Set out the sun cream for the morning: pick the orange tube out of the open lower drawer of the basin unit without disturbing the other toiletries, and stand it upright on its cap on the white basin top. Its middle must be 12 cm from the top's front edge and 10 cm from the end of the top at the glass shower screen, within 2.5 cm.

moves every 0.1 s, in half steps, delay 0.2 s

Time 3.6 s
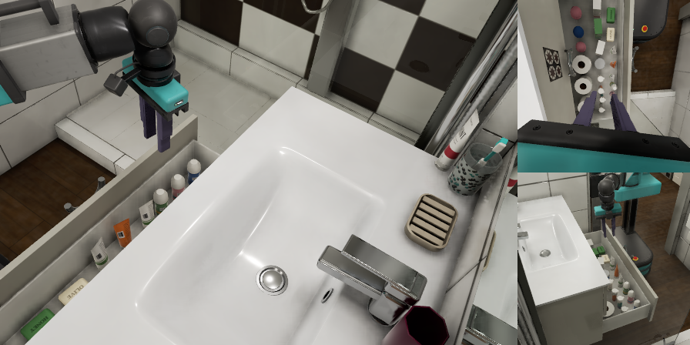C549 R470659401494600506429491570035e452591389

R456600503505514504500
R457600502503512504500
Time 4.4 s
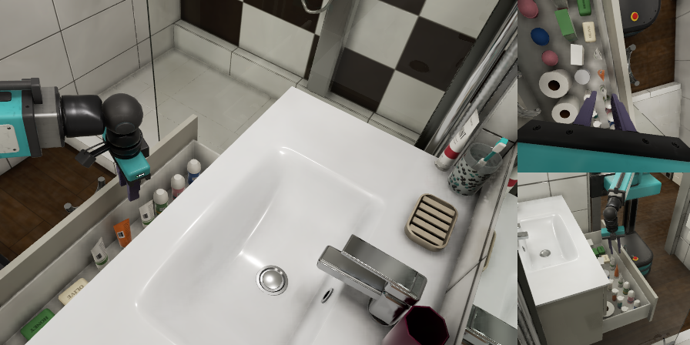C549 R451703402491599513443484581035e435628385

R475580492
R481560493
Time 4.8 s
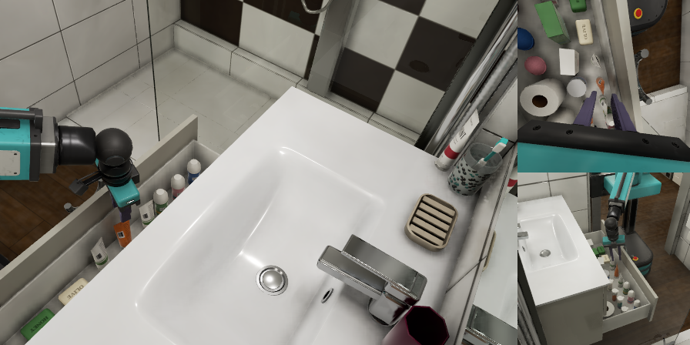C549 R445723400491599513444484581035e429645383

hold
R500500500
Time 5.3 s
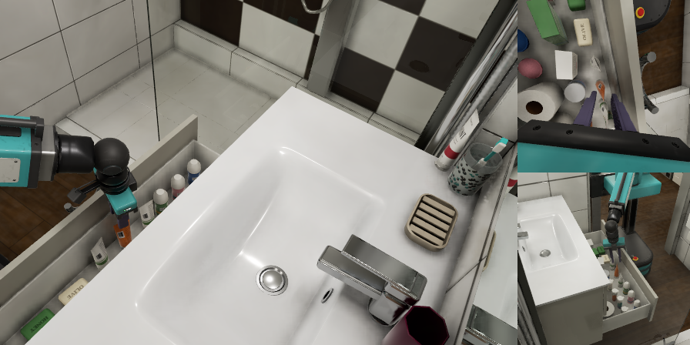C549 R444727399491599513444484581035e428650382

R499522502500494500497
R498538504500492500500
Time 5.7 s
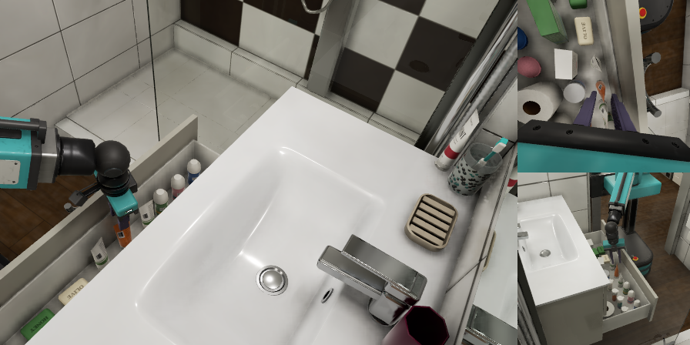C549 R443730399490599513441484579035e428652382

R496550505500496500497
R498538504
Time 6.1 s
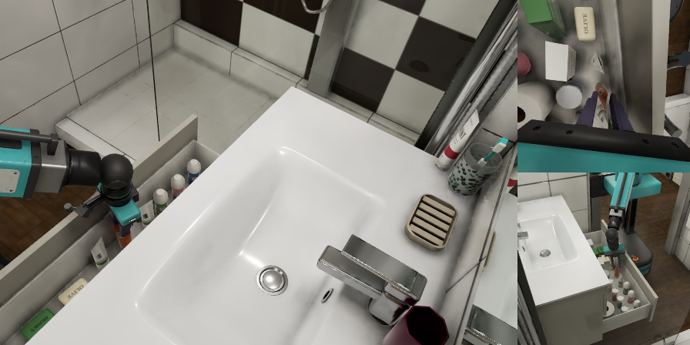C549 R443741400490599512438484577028e429661384

hold
hold
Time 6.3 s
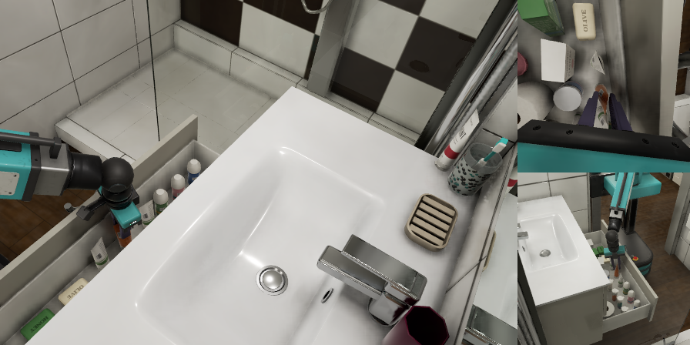C549 R443744401490599512438484577025e429664384

R500500500500500500497
hold
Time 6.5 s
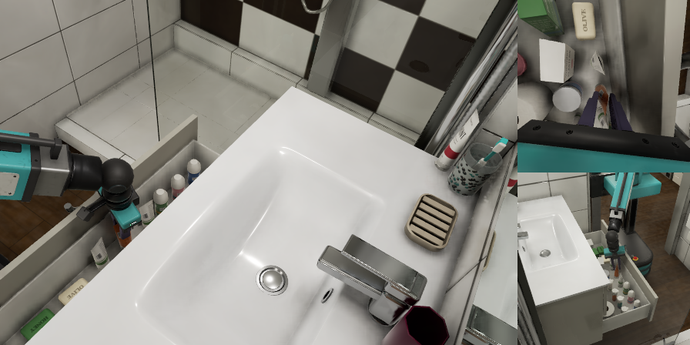C549 R443744401490599512438484577025e429664384

R500500500500500500497
hold
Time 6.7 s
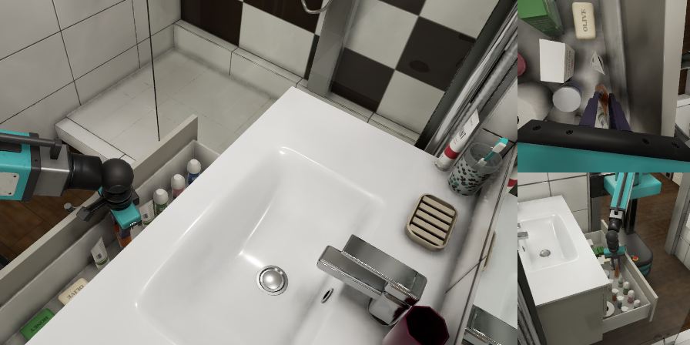C549 R443744401490599512438484577022e429664384

R500498500500500500497
hold
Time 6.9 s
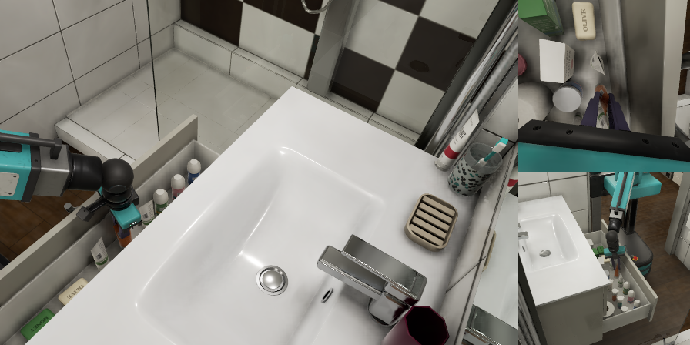C549 R443744400490599512438484577019e429664384

R500500500
hold
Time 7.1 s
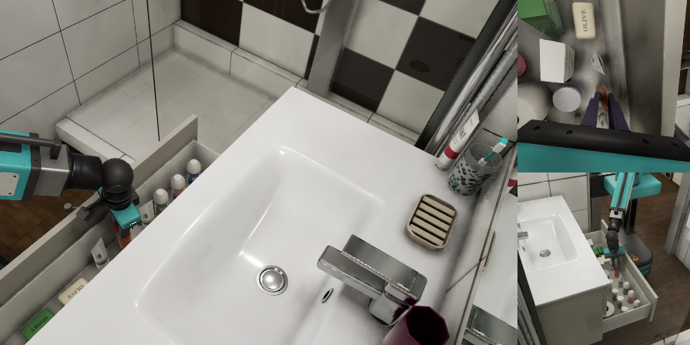C549 R443744400490599512438484577019e429664384

hold
R500498500
R500492500e499492502
R500478500e499478502
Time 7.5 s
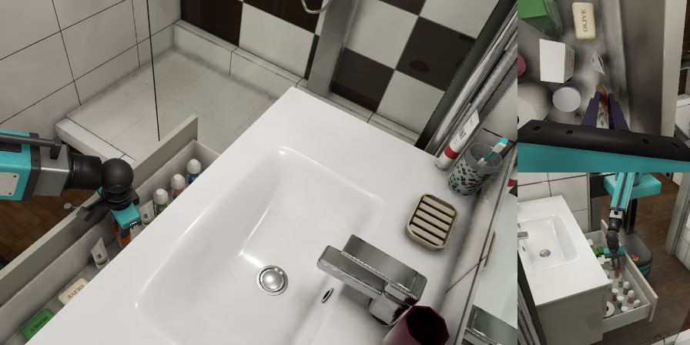C549 R443744400490599512438484577019e429664384

R500464500e499464502
R500452500e498452499
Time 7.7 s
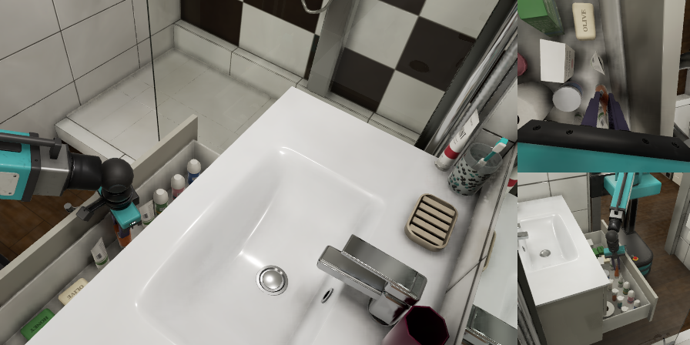C549 R443744400490599512438484577018e429664384

R500444500e498446499
R500442500e497444501
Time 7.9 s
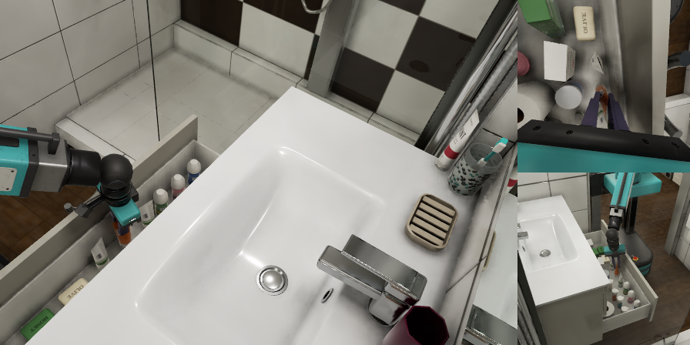C549 R443740400490599512438484577018e429660384

R500452500e497452501
R500456500e499456502
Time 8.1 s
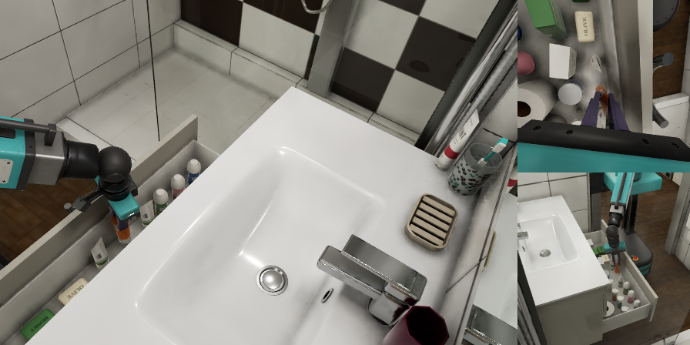C549 R443733400490599512438484577018e429654384

R500456500e500456500
R500454500e498454499
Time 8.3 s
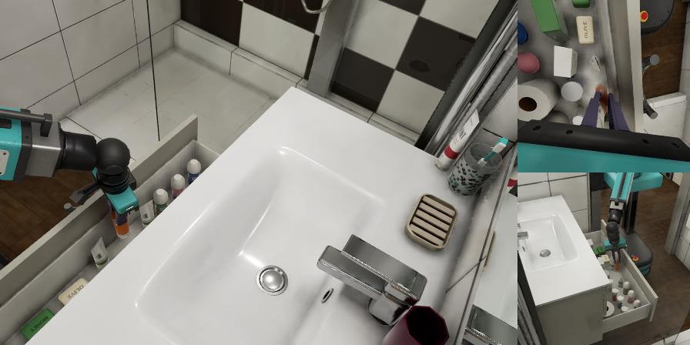C549 R443728400490599512438484577018e429648384

R500454500e500454500
R500456500e499456502
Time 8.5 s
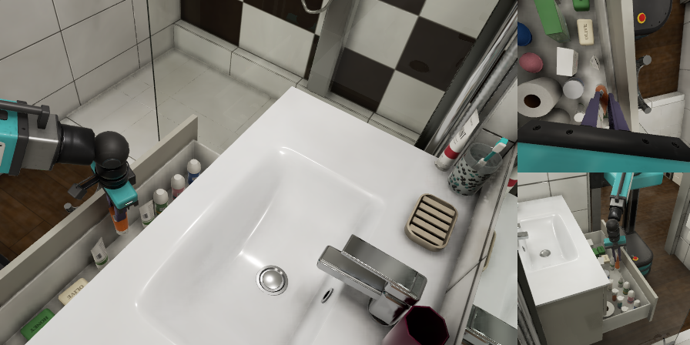C549 R443723400490599512438484577018e429643384

R500464500e499464502
R500478500e501476503
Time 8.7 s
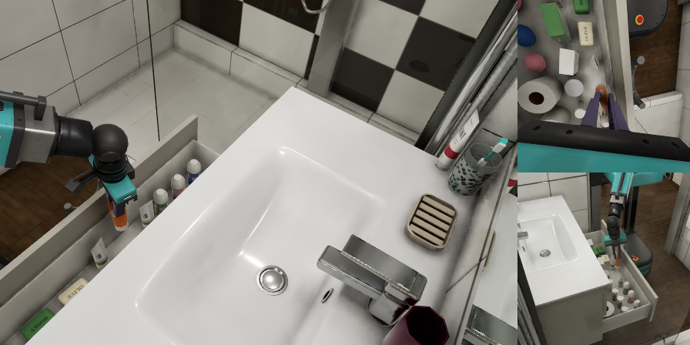C549 R443718400490599512438484577018e429638384

hold
hold
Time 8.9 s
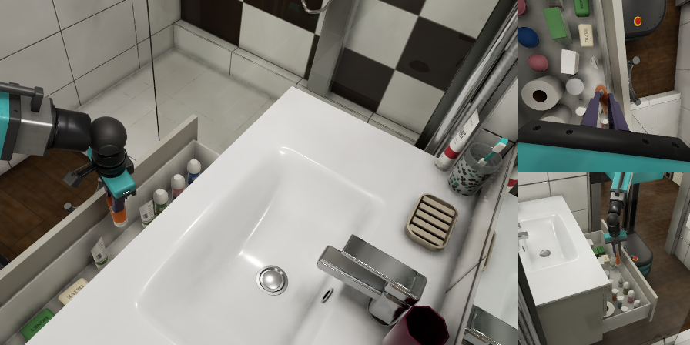C549 R443714400490599512438484577018e429634384

hold
hold
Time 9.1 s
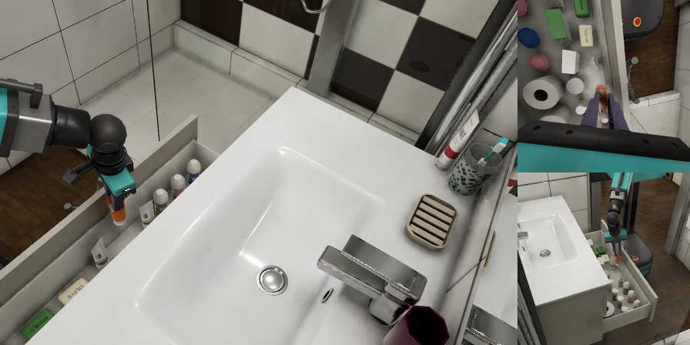C549 R443713400490599512438484577018e429633384

hold
R504476502500506500500
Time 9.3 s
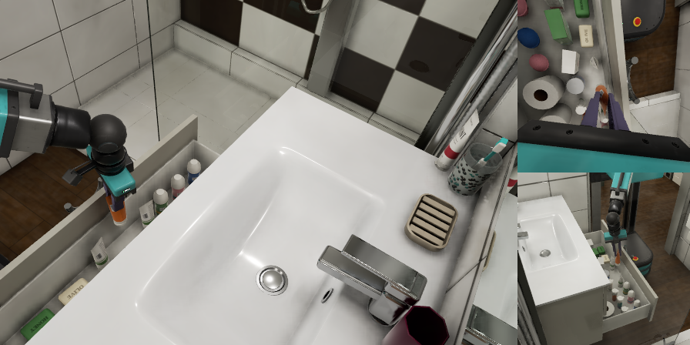C549 R443713400490599512438484577018e429633384

R510450503500512500500
R516422503500518500500
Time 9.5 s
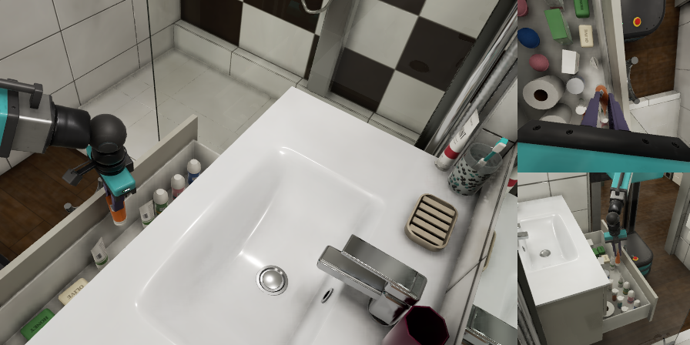C549 R443713400490599512438484577018e429633384

R520406505500522500500
R526398506500524500500
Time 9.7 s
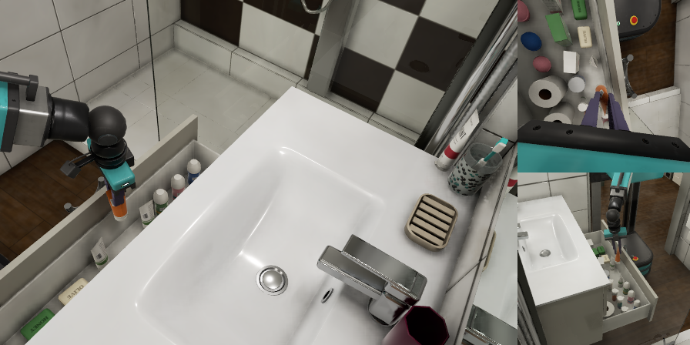C549 R444706401491599513442484580018e429629384

R531398506500526500500
R535400506500526500500
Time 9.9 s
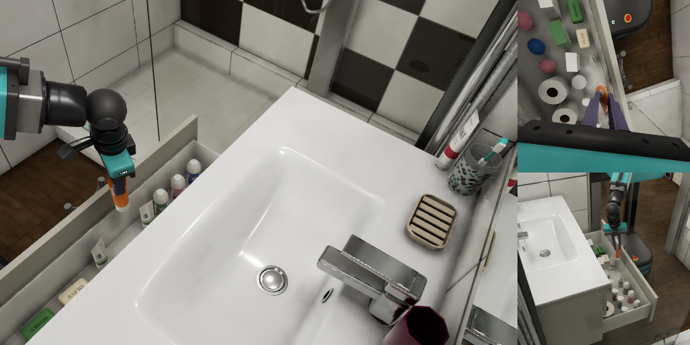C549 R446695401492599513450484585018e430620384

R539402506500526500500
R546404506500524500500
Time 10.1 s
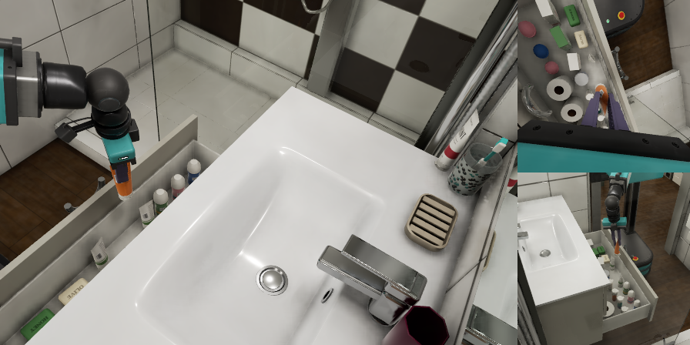C549 R450684402493599514458484590018e431611384

R549406508500524500500
R554410508500526500500
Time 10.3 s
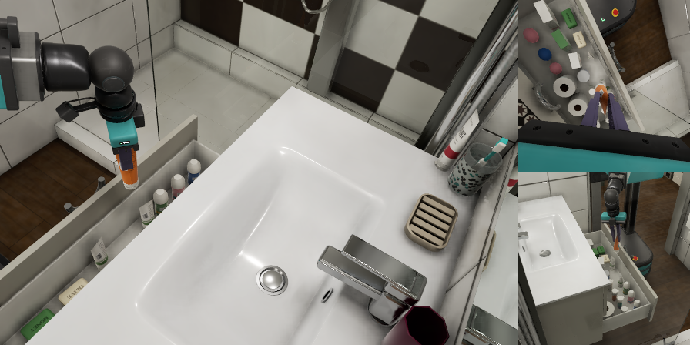C549 R454673403495599514467485593018e434603384

R558412508500526500500
R562416510500524500500
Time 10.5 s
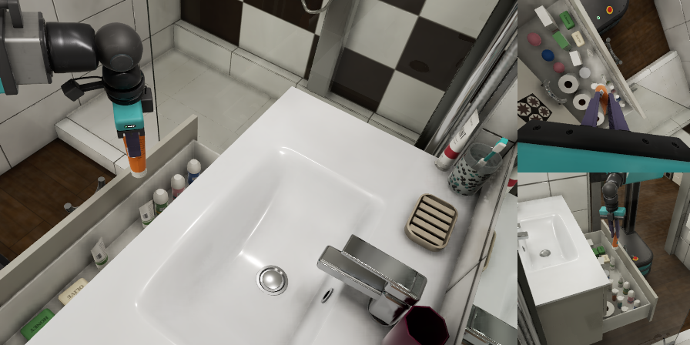C549 R460663403496599515476485596018e438594385

R566418510500524500500
R571422510501524498500
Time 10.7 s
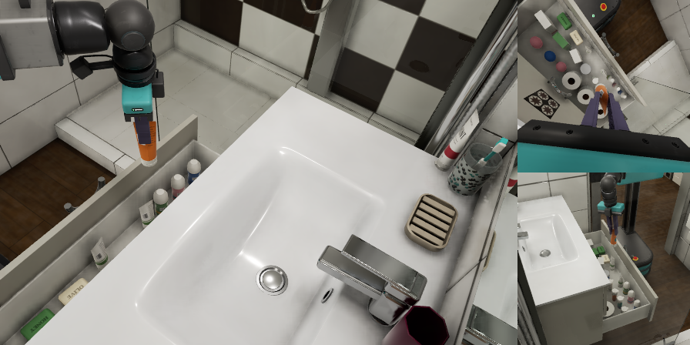C549 R466654404497599515485485598018e443586386

R575426510501526498500
R580432509500526500500
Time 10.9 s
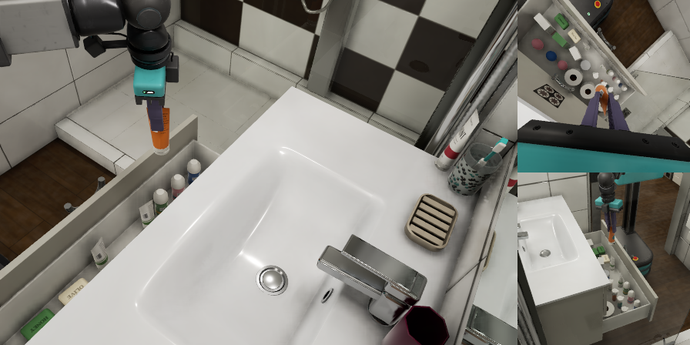C549 R473645405499599515494485599018e449579387

R584438509500524500500
R591444510500524500500
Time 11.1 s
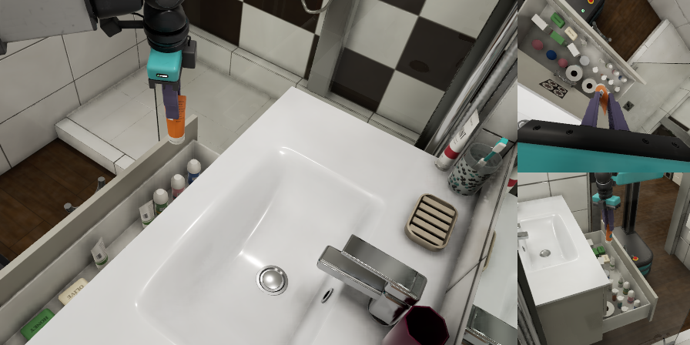C549 R482637407501599515504485599018e456572388

R592450511501524498500
R597456511501526498500
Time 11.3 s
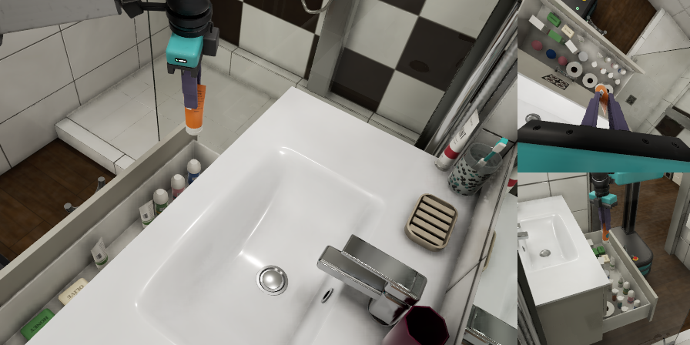C549 R491631408502599515513485598018e464566389

R599464510500526500500
R602474509500524500500
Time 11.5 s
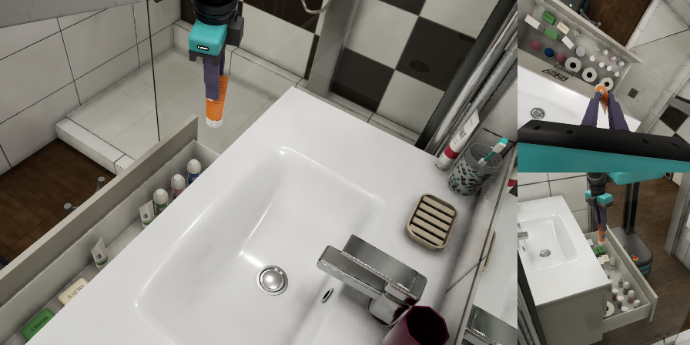C549 R501625409503599515522485596018e473561391

R604482510501524498500
R604494510501524498500
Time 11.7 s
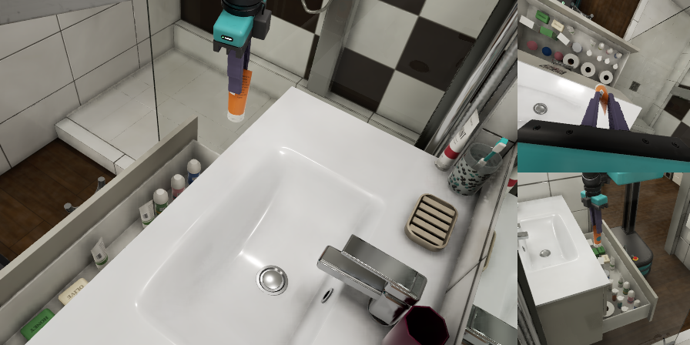C549 R512622410504599514531485594018e483558392

R604504510501526498500
R604516510501526498500
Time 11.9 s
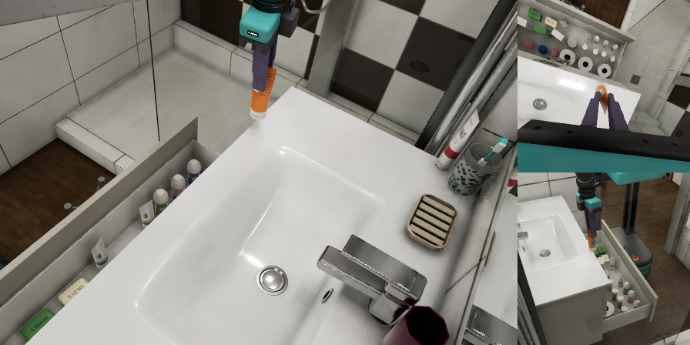C549 R524620411506599514540485591018e493556394

R599524507501524498500
R583528507500522500500
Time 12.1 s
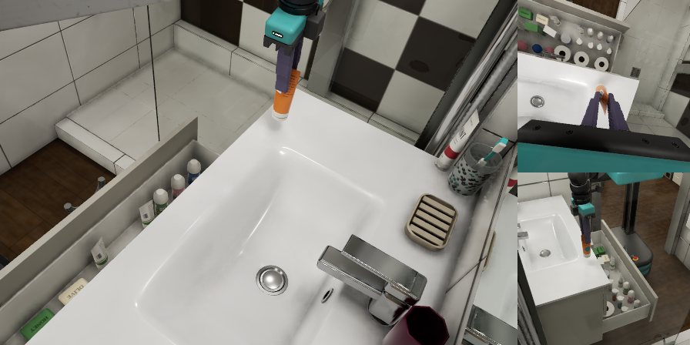C549 R535621412507599514548484586018e504556395

R566526505498518499500
R545520504499512497500
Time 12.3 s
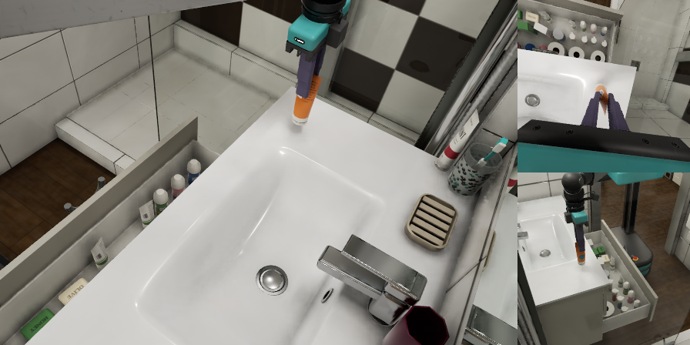C549 R545624413508599513556484582018e513558397

R528516502501506498500
R513508500
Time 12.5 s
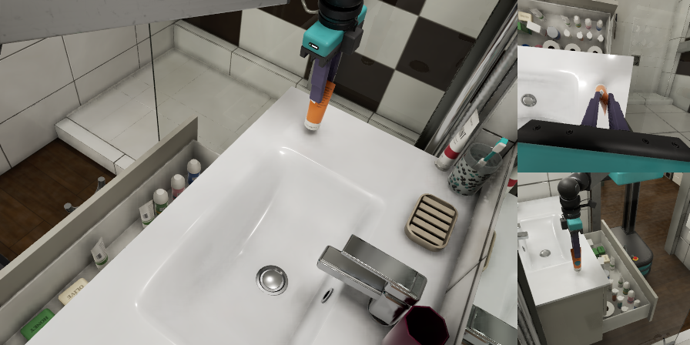C549 R552627413509599512561485578018e521560398

hold
hold
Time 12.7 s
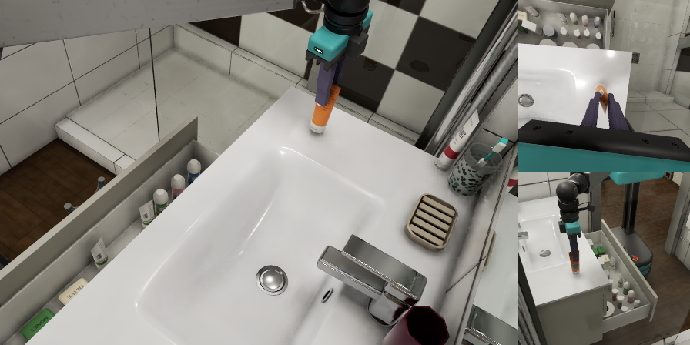C549 R554629413509599512562485577018e523562399

hold
hold
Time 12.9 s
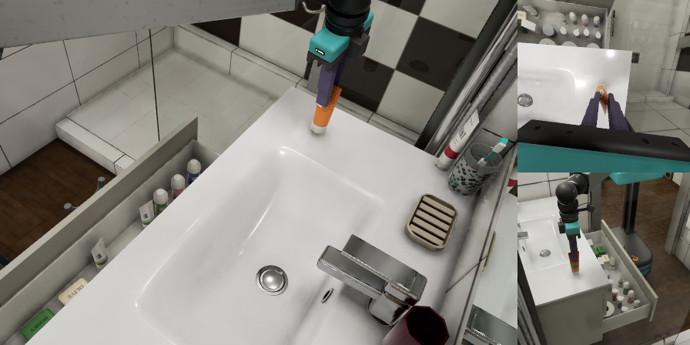C549 R554629413509599512562485577018e524562399

R500502500
R500506500
R500508500
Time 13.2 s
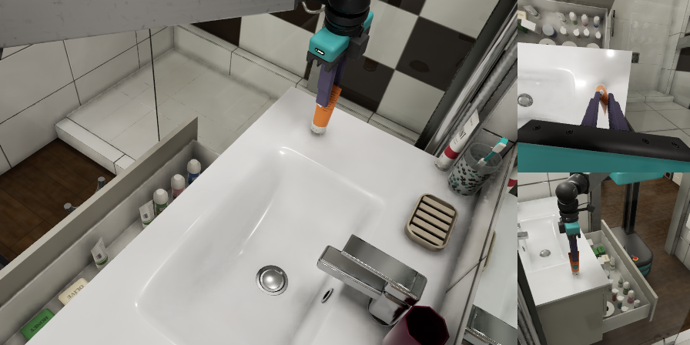C549 R554629413510599512562484577018e524562399

R500508500
R500510500
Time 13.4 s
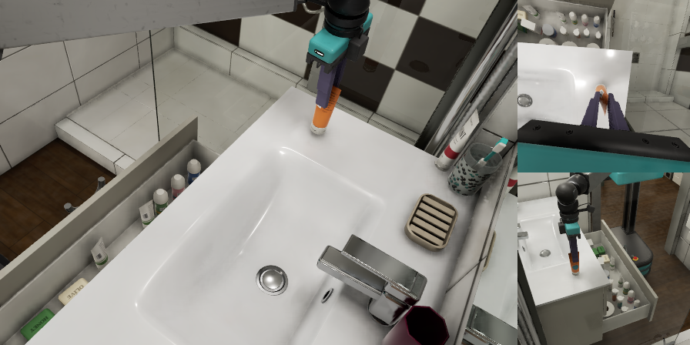C549 R554630413510599512562484577018e524563399

R500510500
R500510500
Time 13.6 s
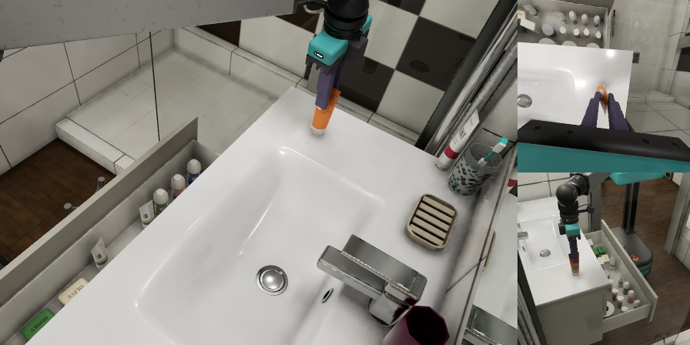C549 R554631413510599512562484577018e524564399

R500500500
hold
hold
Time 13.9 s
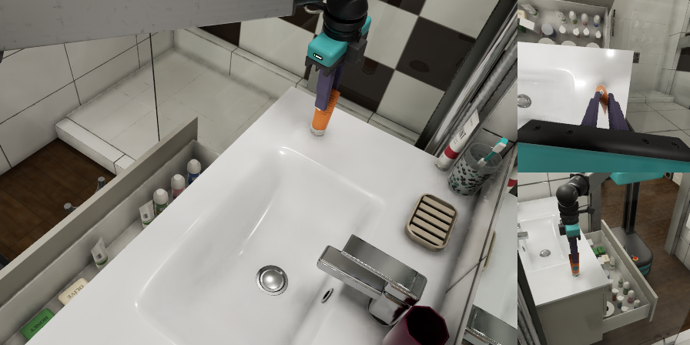C549 R554631413510599512562484577018e523565398

hold
hold
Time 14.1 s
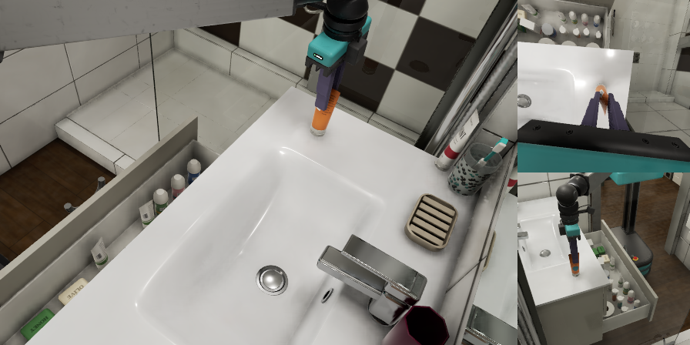C549 R554631413510599512562484577018e523564398

hold
R500500500500502500534
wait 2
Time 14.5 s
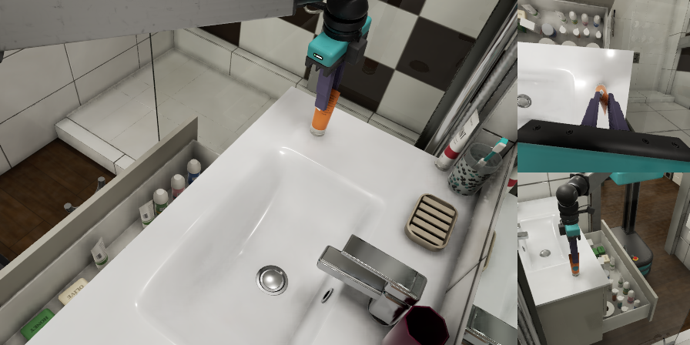C549 R554631413510599512562484577018e523564399

hold
hold
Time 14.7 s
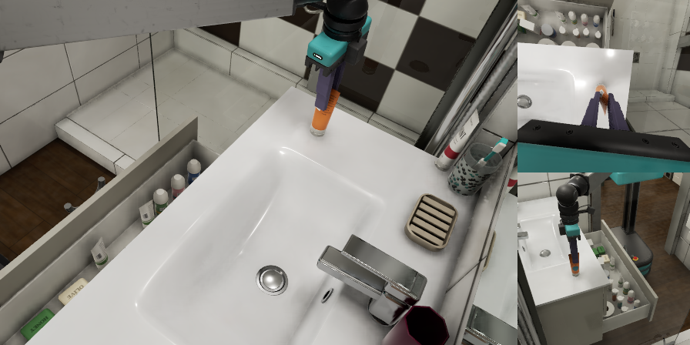C549 R554631413510599512562484577018e523564399

hold
hold
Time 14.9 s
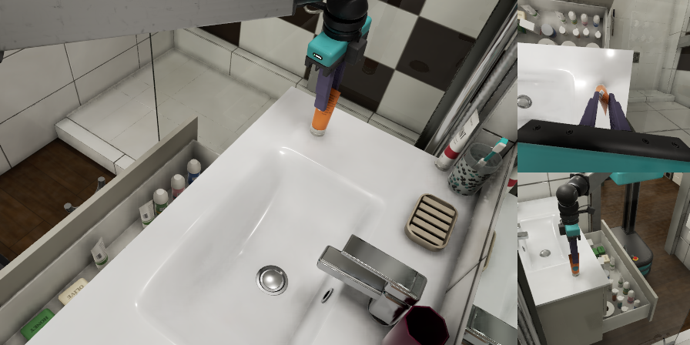C549 R554631413510599512562484577033e523564399

hold
R500492500500500500512
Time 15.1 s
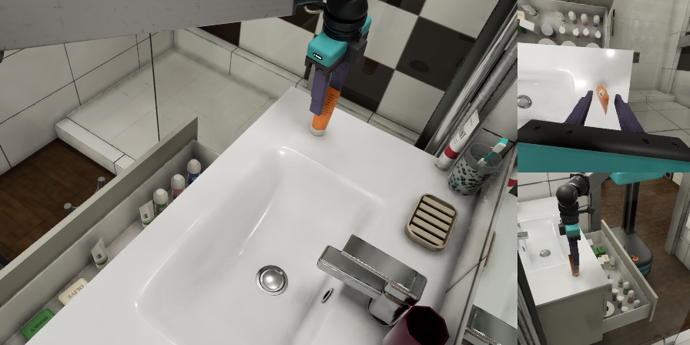C549 R554631413510599512562484577052e523564399

R496474498
R490450493500500500522
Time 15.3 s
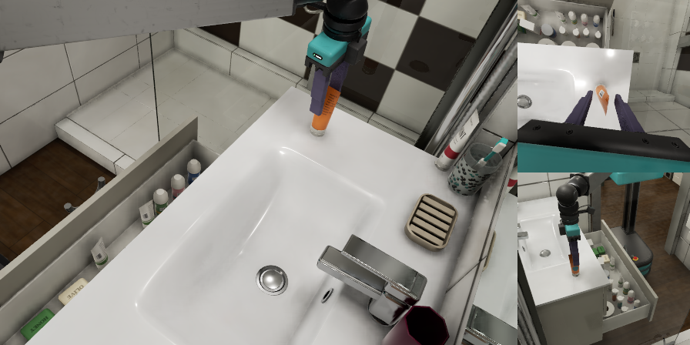C549 R554631413510599512562484577062e523564399

R479424488
R463412484500500500523
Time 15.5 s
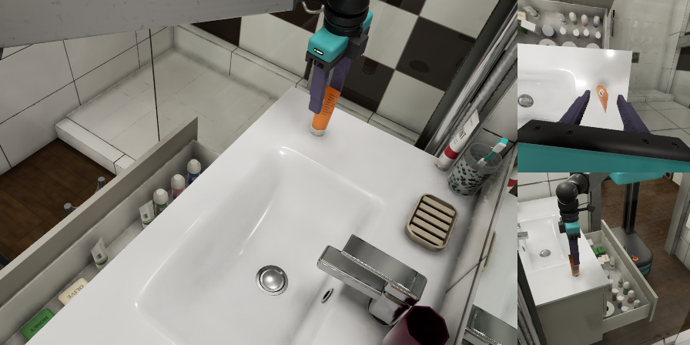C549 R554627413510599512562484577075e523562398

R441418480
R422438478500500500521
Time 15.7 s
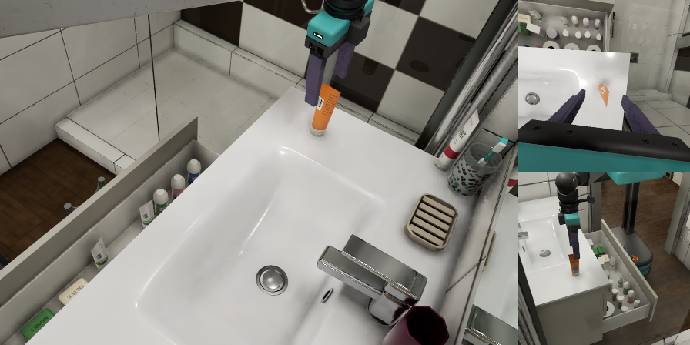C549 R551618412510599512562484577097e521555397

R406460479
R404478483
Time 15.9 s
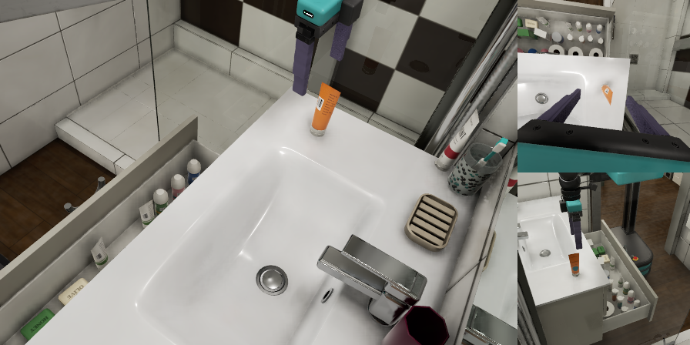C549 R544610409510599512562484577119e515547395

R422492487
R449498491
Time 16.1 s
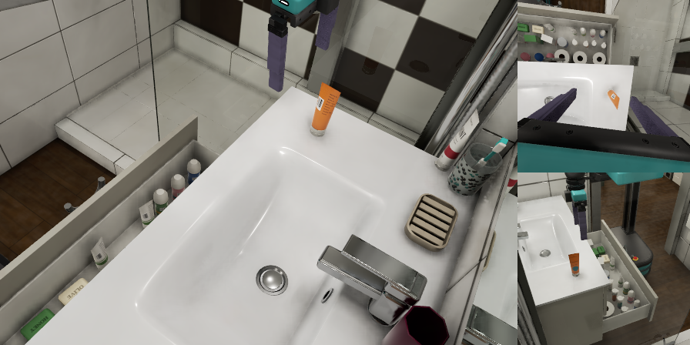C549 R533606407510599512562484577128e505543393

R477502498
hold
